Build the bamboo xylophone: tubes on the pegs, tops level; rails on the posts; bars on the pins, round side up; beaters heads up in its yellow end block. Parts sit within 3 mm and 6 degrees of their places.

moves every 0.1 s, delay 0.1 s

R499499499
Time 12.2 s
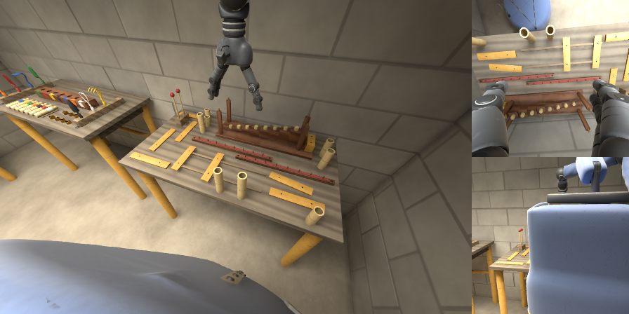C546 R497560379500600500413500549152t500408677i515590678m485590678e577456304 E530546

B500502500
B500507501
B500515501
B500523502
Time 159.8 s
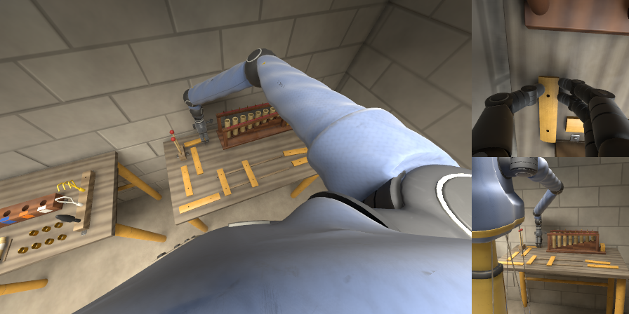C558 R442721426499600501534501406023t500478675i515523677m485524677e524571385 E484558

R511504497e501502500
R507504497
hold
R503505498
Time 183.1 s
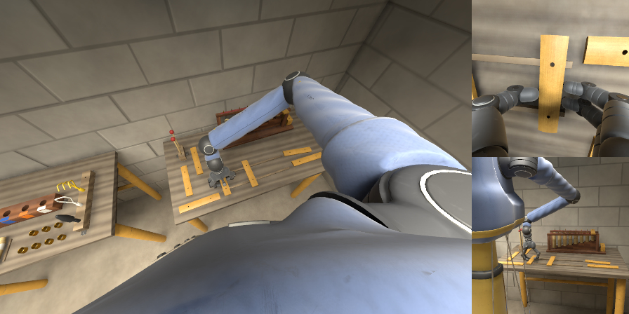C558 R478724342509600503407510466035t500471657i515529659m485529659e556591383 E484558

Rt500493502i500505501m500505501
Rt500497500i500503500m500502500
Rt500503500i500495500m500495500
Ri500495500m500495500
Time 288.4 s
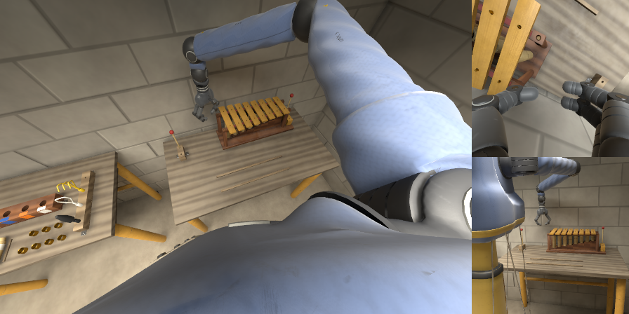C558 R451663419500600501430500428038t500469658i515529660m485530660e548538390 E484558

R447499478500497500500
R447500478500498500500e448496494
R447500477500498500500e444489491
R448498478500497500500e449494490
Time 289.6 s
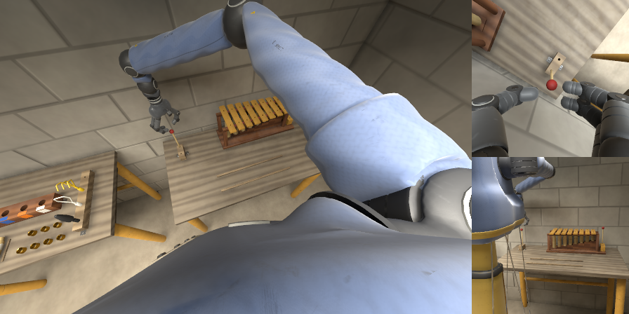C558 R404665401500600500436501423038t500469658i515529660m485530660e504539382 E484558

R501503499
R500500499
hold
hold
R498506500t500502500i500499500m500499499
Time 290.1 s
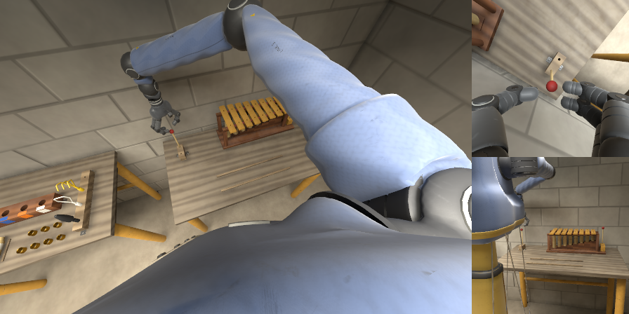C558 R404666401500600500436500424038t500469658i515529660m485530660e504540382 E484558

R498514500499500500500t500504499i500498500m500497499
R498519500t500501500i500499500m500499500e493513499
R499518499t500502499i500498499m500498499
R499513499t500499500i500500501m500500501
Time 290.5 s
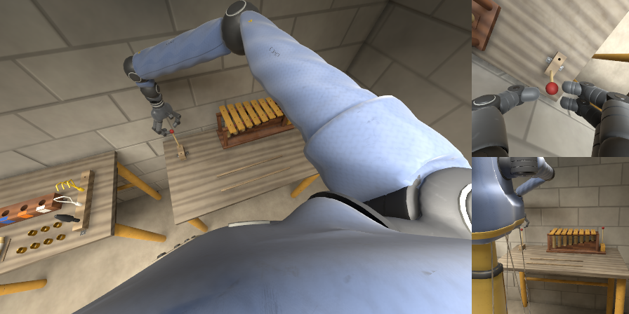C558 R404672401500600499436500424034t500471658i515528660m485528660e502544381 E484558

R500508498
Rt500499501
hold
R499499499
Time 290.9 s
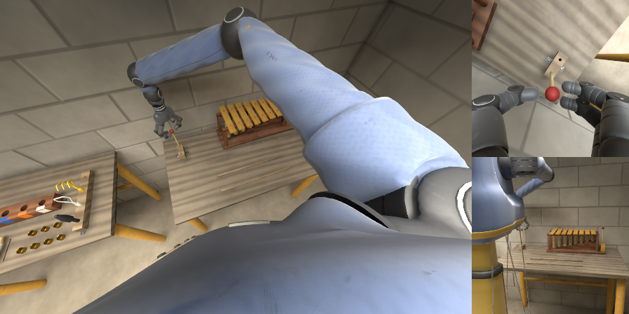C558 R404676401500600499436500424035t500470658i515528661m485528661e502546381 E484558

hold
Rt500505500i500495499m500495499
Rm500494499
Rt500505500i500495500
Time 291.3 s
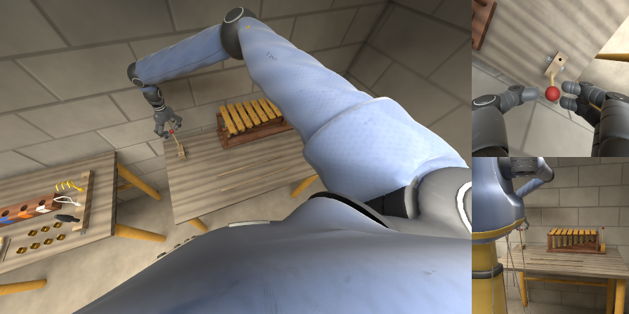C558 R404676401500600499436500424029t500474659i515525660m485525660e502546381 E484558

Rt500503500i500495500m500495500
Rt500502500i500495500m500495500
Rt500502500i500495500m500495500
Rt500503500i500495500m500495500
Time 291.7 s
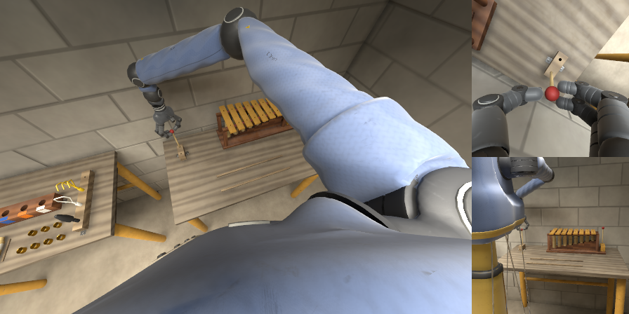C558 R404676401500600499436500424020t500477659i515520660m485519660e502546381 E484558

Rt500504500i500495500m500495500
Rt500504500i500495500m500495500
Rt500500499i500499499m500500499
Rt500503497i500497498m500498498
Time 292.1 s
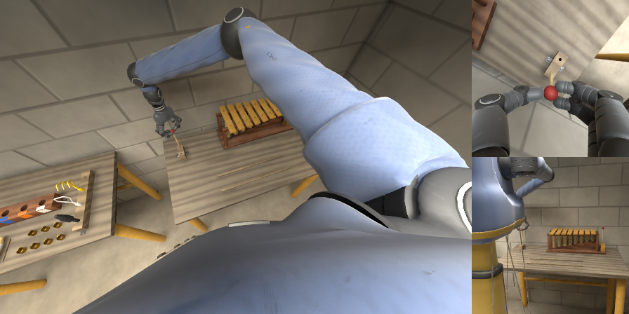C558 R404676401500600500436500424015t500478659i515516661m485516660e502546381 E484558

Rt500506496i500495497m500496497
Rt500507496m500495498
Rt500508497i500494497m500494498
Ri500493497
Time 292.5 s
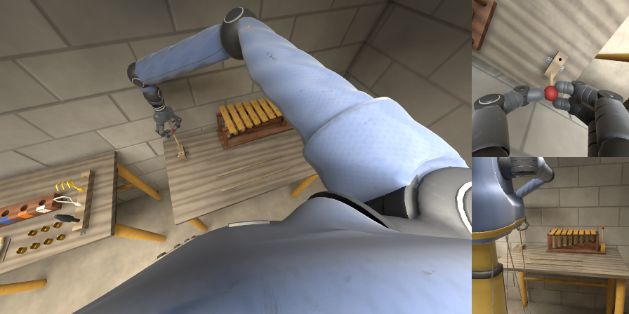C558 R404676401500600499436500424012t500480658i515516660m485514659e502546381 E484558

hold
hold
R500490498
R500481498
R499470499
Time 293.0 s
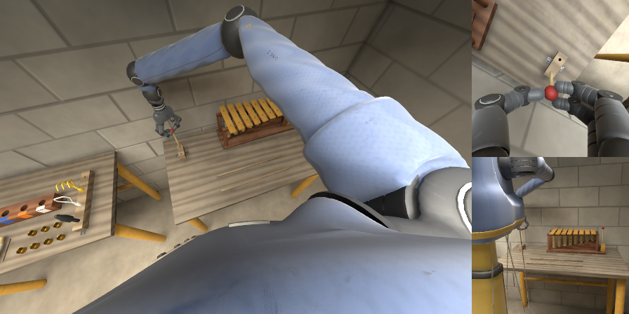C558 R404672401500600500436500423012t500480658i515516660m485514659e503544381 E484558

R500463499
R502460500
R507463502e509478502
R518465504e517476504
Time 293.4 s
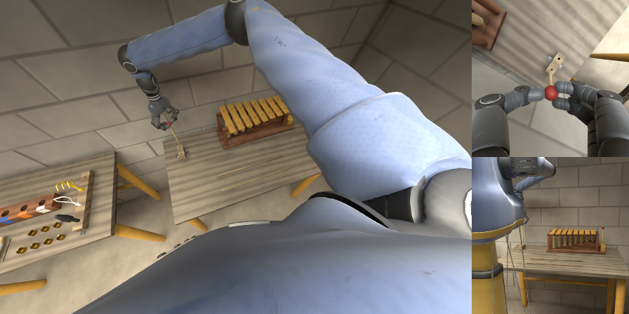C558 R405657402500600500436500424012t500480658i515516660m485514659e507534382 E484558

R528465508e526469505
R539466512e533464505
R544469513e538469505
R547473514e542477505
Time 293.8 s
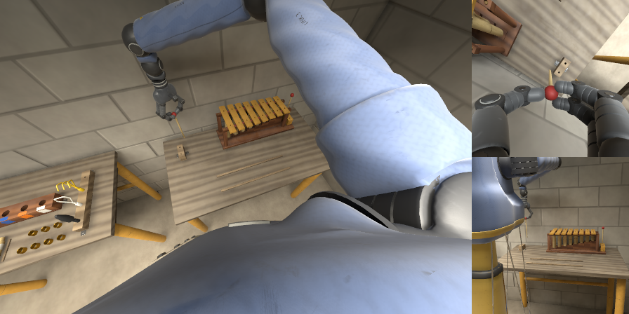C558 R421643407500600500436500423012t500480658i515516660m485514659e522520385 E484558

R547475515e542482504
R548475516
R547476515
R548476515
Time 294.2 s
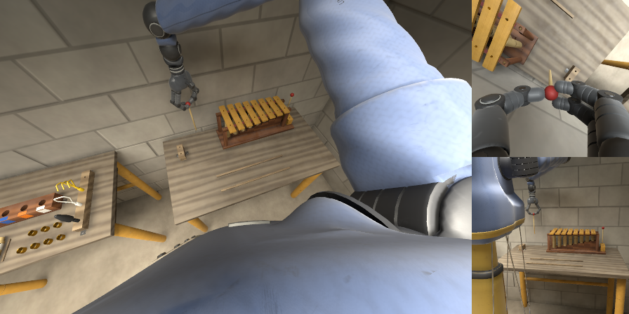C558 R441632414499600500436500423012t500480658i515516660m485514659e541511386 E484558

R548477515e542485498
R550478516e541484496
R549480516
R549482517
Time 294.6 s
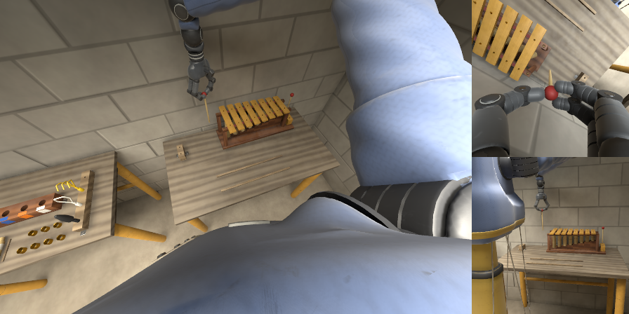C558 R462624421499600500436500423012t500480658i515516660m485514659e560505384 E484558

R550484518
R550486518e538494493
R550488517e536494492
R550489517e535496492
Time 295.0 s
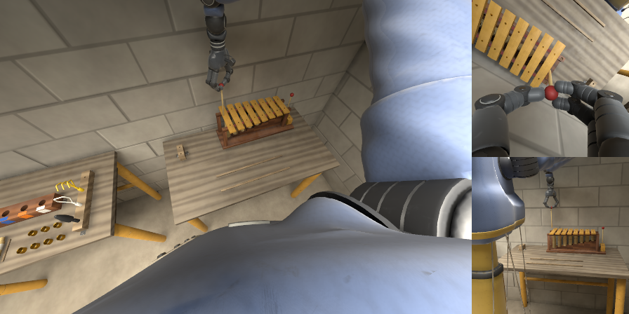C558 R484618430499600500436499423012t500480658i515516660m485514659e578501381 E484558

R550490517e534499492
R552492518e533500491
R551492518e531499490
R552493518
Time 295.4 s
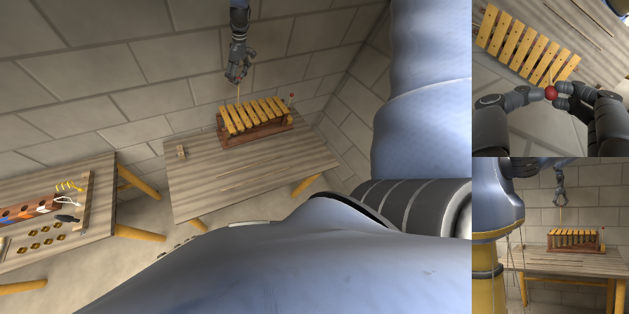C558 R507615438499600499436499423012t500480658i515516660m485514659e593500377 E484558

R552494518
R552495517
R552496516e526502490
R553496516e523501490
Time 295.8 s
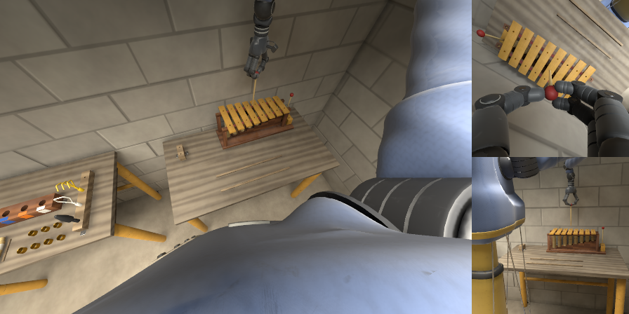C558 R530614446499600499436499423012t500480658i515516660m485514659e606501372 E484558

R552497515e521503491
R552498515e521506491
R553499515e519506492
R553501514e517507493
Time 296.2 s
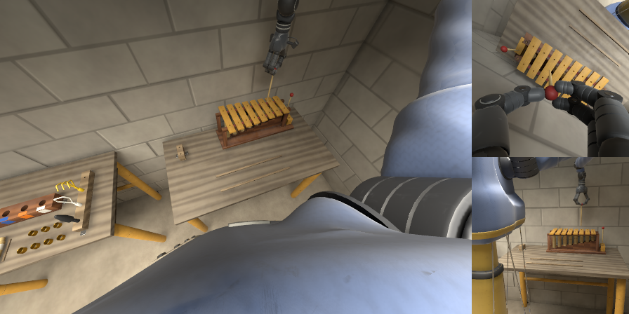C558 R552613453499600499436499423012t500480658i515516660m485514659e616502367 E484558

R553503514e516507493
R552505513e514510495
R552508513501500499500e513511496
R550513512e513519498
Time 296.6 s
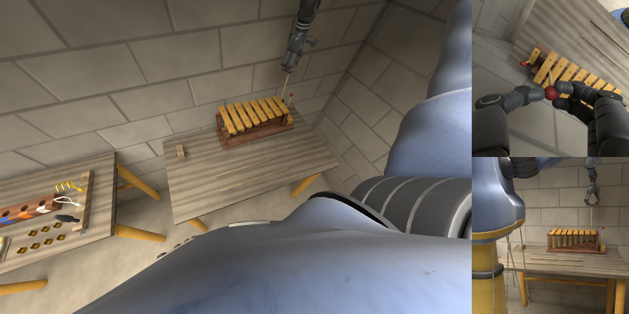C558 R576616460499600499436499423012t500480658i515516660m485514659e623505364 E484558

R546518510e510521500
R539525508
R528529506
R519538503
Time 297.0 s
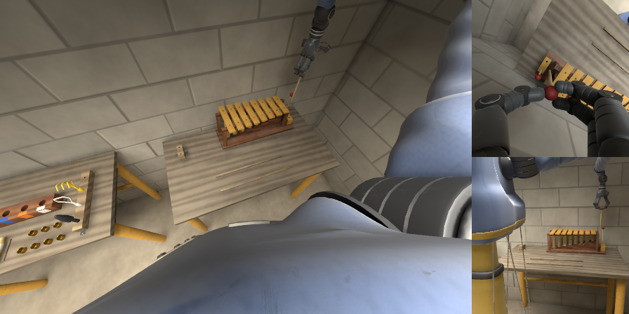C558 R592627464500600499436499423012t500480658i515516660m485514659e627512363 E484558

R512543502
R507544500
R503541499
R500533498
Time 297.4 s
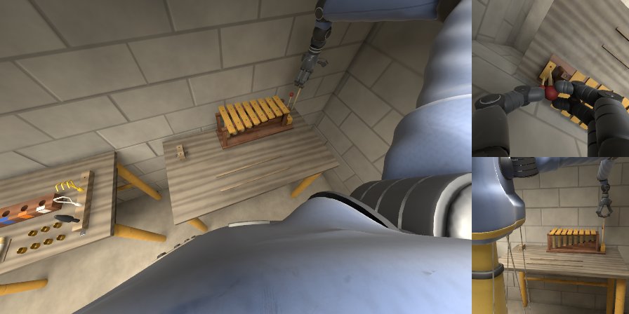C558 R597646465500600499436500423012t500480658i515516660m485514659e627523365 E484558

R499524498e498523505
R498515498e499522504
R499509498e499518503
R499504499
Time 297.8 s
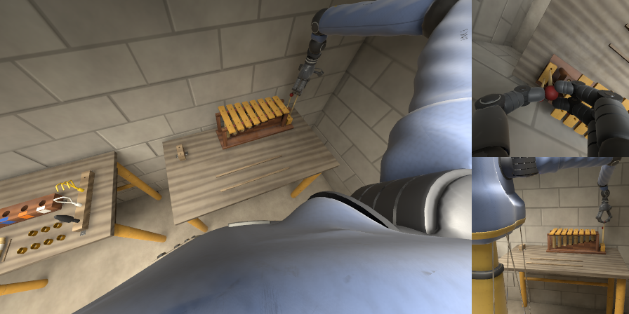C558 R597655465500600500436500423012t500480658i515516660m485514659e628530366 E484558

R499501499i500492496m500496499
hold
R499498498
R499498498
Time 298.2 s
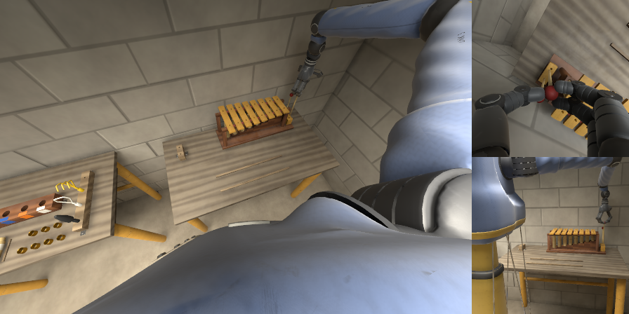C558 R597656465500600500436500423012t500480658i515515660m485514660e628531366 E484558

hold
hold
R498502498499500501500
R496506497497500501500
hold
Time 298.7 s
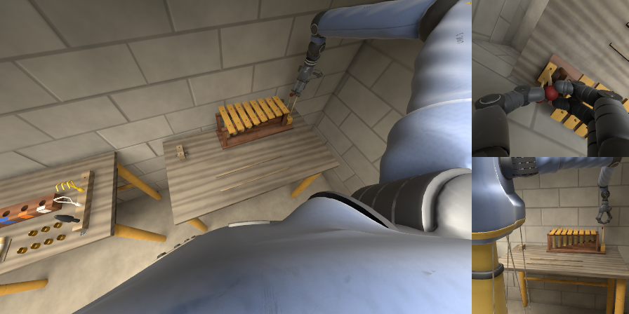C558 R596657465499600498436498423012t500480658i515515660m485514660e626532367 E484558

hold
R500498498
hold
hold
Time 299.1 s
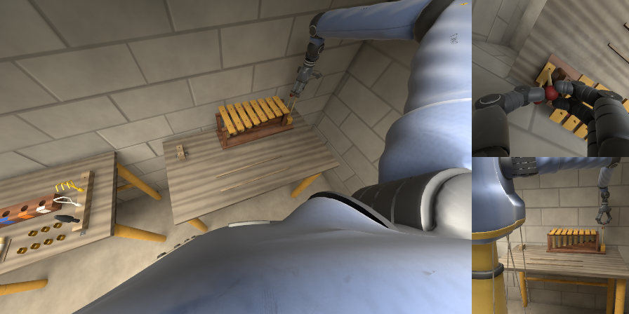C558 R596658465499600497436497423012t500480658i515515660m485514660e626532368 E484558

hold
hold
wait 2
R500498498499500500500
hold
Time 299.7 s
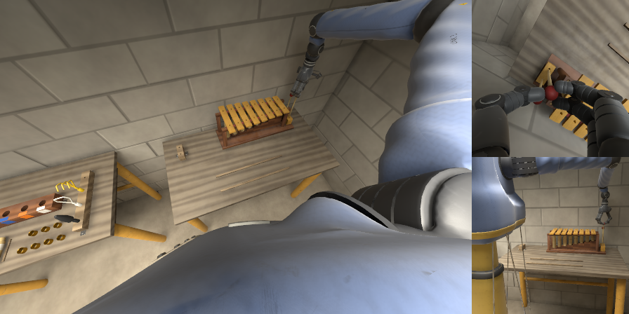C558 R596658465499600497436497423012t500480658i515515660m485514660e625532368 E484558

R499499498499500500500
hold
hold
hold
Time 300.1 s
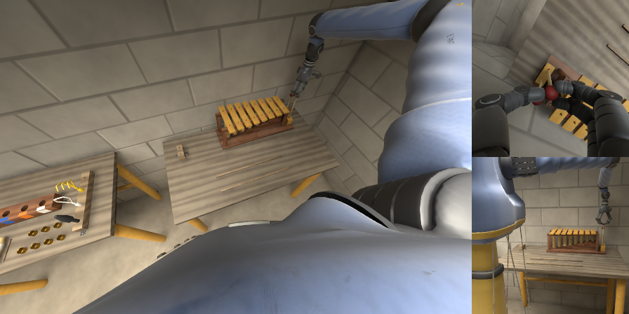C558 R596658465499600496436496424012t500480658i515515660m485514660e625532368 E484558

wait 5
R500499497
R501500496
R501501497
R500501498
R499502498
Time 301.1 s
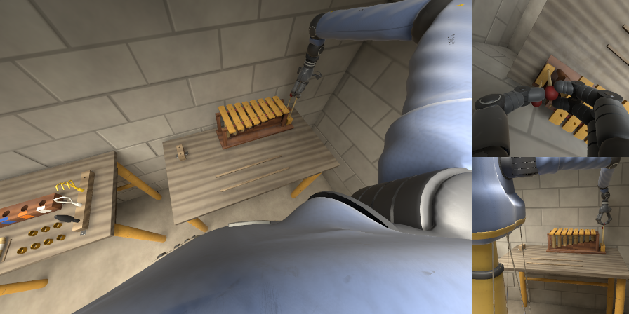C558 R596659464499600496436496424012t500480658i515515660m485514660e625533368 E484558

R499503498
R500502499
R500501499
hold
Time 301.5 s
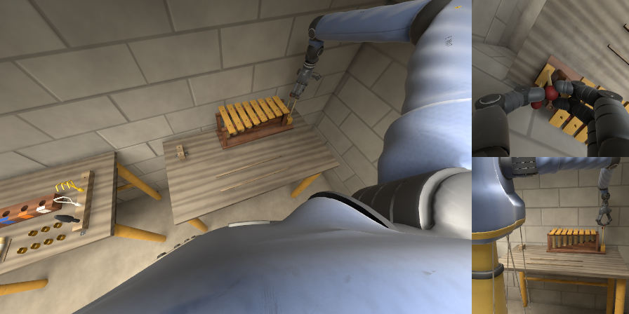C558 R596661464499600496436496424012t500480658i515515660m485514660e625534368 E484558

hold
R499498498
hold
R499499498t500506497i500493496
R499503498t500505498i500494497m500497499
R498508498t500504499i500495498m500498499
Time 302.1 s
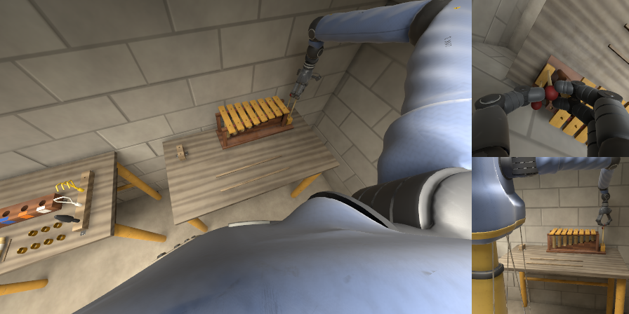C558 R596662464499600496436496424012t500480658i515515660m485514660e625534369 E484558

R498513498499500500500t500503499
R498515498i500496498
R497513498500500501500m500499499
R498509498t500503499
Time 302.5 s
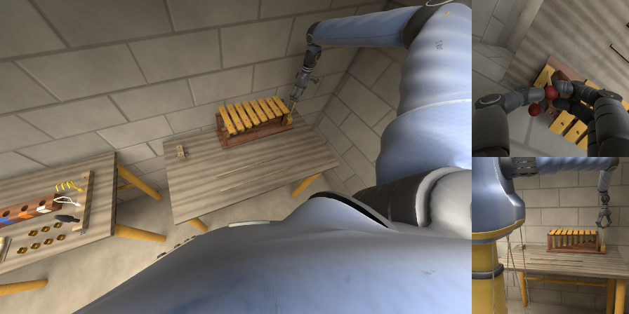C558 R596668464499600495436495424012t500480659i515515660m485514660e623538370 E484558

R499506497t500502499
R499504498
Ri500497498m500499500
hold
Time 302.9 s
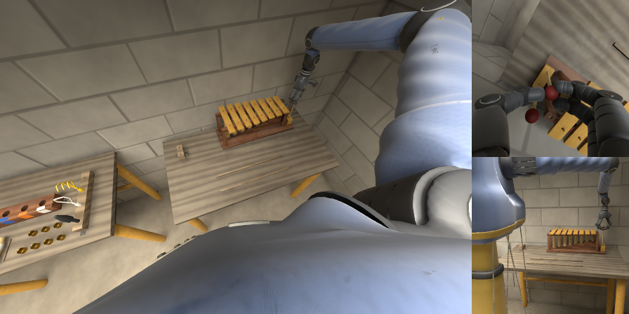C558 R596671464498600495436495424012t500480658i515515659m485514659e623539370 E484558

hold
Rt500501500i500498499
Rt500500501i500499500
Rt500498500i500501500m500502500
Rt500497500i500503500m500503500
Rt500496500i500505500m500505500
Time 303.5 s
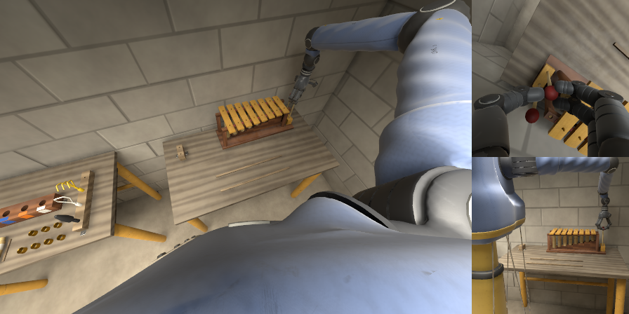C558 R596671464498600495436495424015t500478658i515516659m485515659e623540370 E484558

Rt500492500i500510500m500511500
Rt500487500i500515500m500517500
Rt500492500i500512500m500513500
Ri500507501m500507501
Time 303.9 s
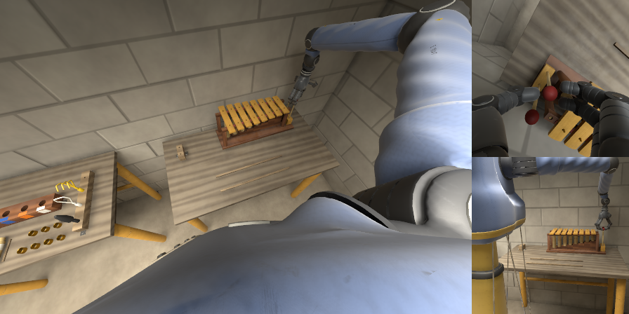C558 R596671464498600495436495424040t500467658i515530659m485530660e623540370 E484558

hold
hold
hold
R499491498t500496503i500506505m500506505
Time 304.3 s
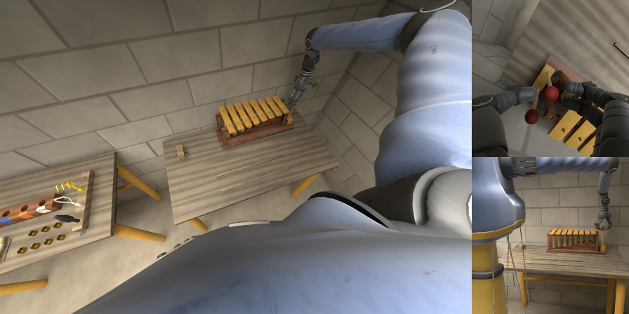C558 R596671464498600495436495424042t500467658i515532660m485532660e623540370 E484558

R499482498t500492510i500510514m500510514
R499471498t500487516i500508513m500508513
R500466497e498485500
R505464494i500504505m500504505
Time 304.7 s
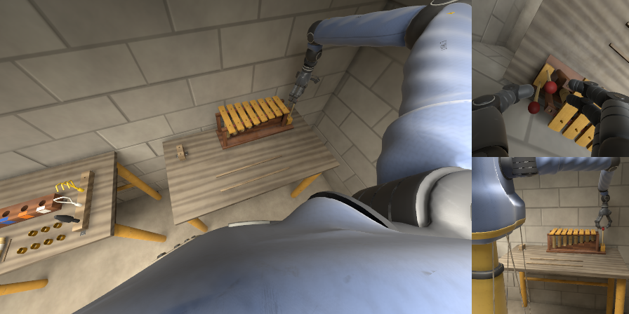C558 R596661463498600495436495424064t500455673i515542674m485541674e625534368 E484558

R510465490m500504503
R514473486t500499501
R514482486t500501500
R512490488t500501500
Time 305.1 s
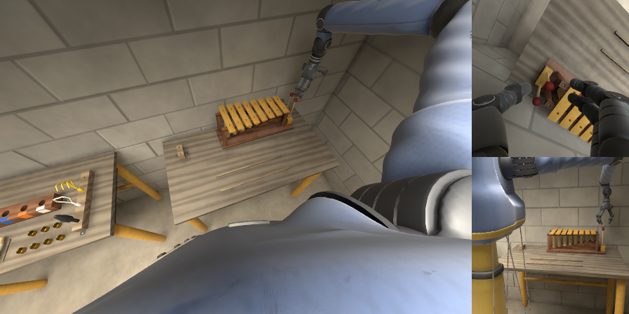C558 R601650459498600496436495424070t500453676i515545677m485545677e633528363 E484558

R507493492t500500499
hold
hold
hold
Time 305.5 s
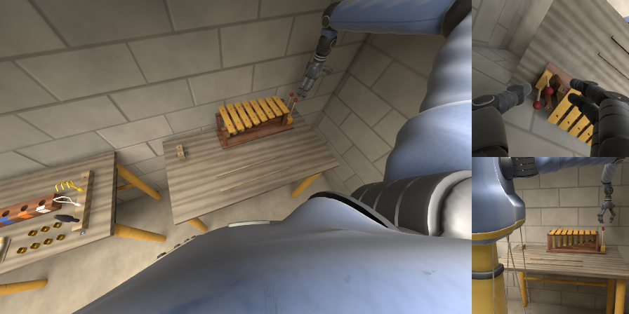C558 R603648458498600495436495424070t500453675i515545677m485545677e634527361 E484558

hold
hold
hold
R495501503t500506492i500492487m500492487
R489505508501500499500t500511486i500488483m500488483
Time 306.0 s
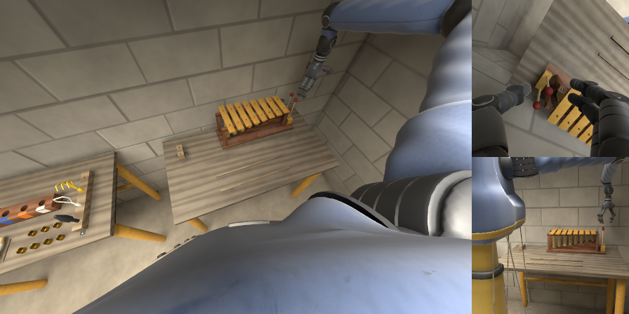C558 R603649458498600495436495424066t500454673i515543675m485543675e633527362 E484558

R484511511503500499500t500512485i500489485m500489485
R484516511504500499500t500509490i500497493m500497493
R488517508504500499500t500505496i500497499m500497499
R493515503t500503499i500497500m500497500
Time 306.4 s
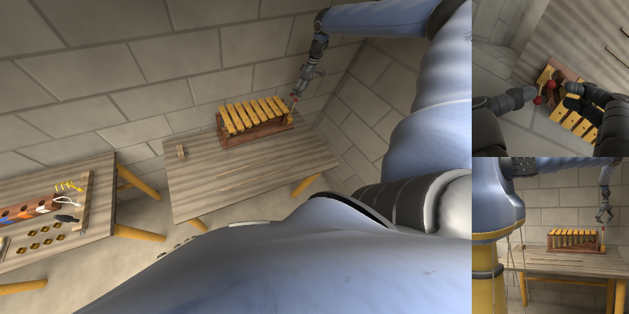C558 R597656463500600499436499423042t500468658i515533660m485533660e629531365 E484558

R497510500t500497506i500498500m500498500
R499506499501500500500t500493506i500498500m500498500e495505504
R499503499t500500499e495504504
R499501498t500503496e495505504
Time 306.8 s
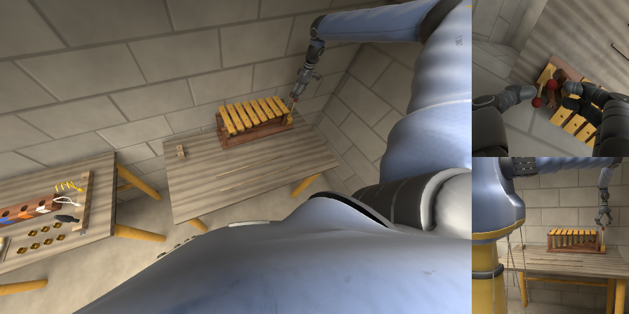C558 R596660464500600500436500423044t500464663i515530660m485530660e628533366 E484558

R499500498e494503504
Re494503504
Rt500502499
hold
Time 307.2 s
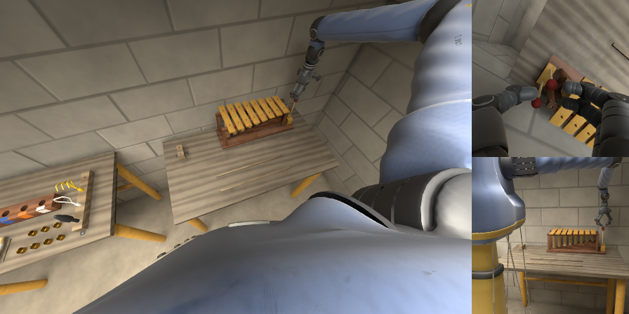C558 R596660464500600500436500423039t500468659i515530660m485530660e628532366 E484558

R499500498t500501500
R499506499t500502499i500498499m500498499
R499513499t500502500i500498500m500498500
R499517499
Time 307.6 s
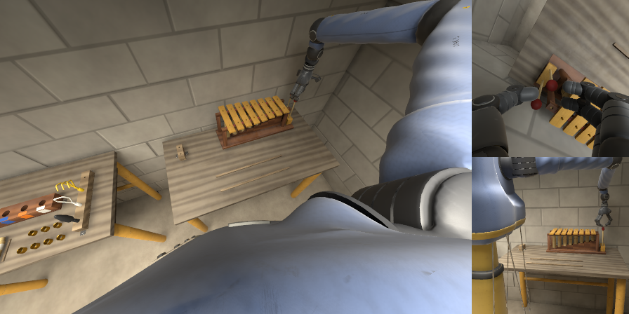C558 R596663464500600500436500423036t500470658i515529660m485529660e628534367 E484558

R498518499t500502499i500498499m500498499
R499513498t500500501i500500501m500500501
R499506498i500501500m500501500
R500501498t500499501i500501501m500501501
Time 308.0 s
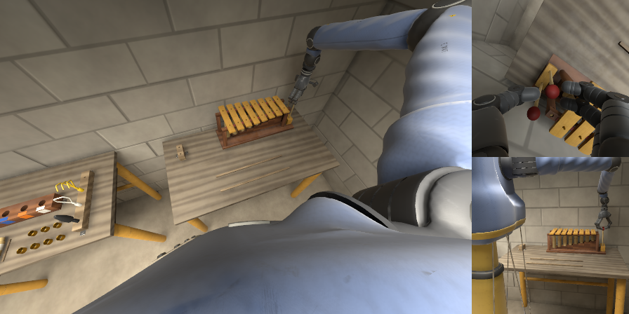C558 R596670464500600500436500423034t500471659i515528660m485528660e627538368 E484558

hold
hold
hold
Rt500505500i500495500m500495500
hold
